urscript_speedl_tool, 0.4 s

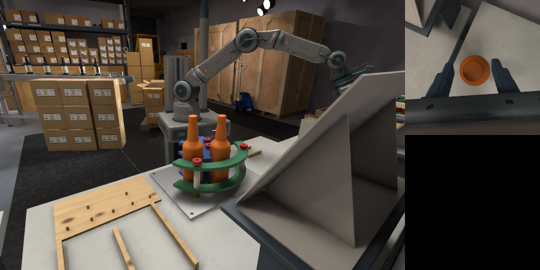R 618 196 796, 45 87 -21, -42 0 -91, 55. Base. Camera 470, 1 36 93, 100 -2 0

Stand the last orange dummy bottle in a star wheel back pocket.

speedl(in_tool([-0.018, -0.001, 0.034, 0.00, 0.00, 0.00]), a=5)
rq_move(128)
set_base([0.000, 0.000, 0.000])
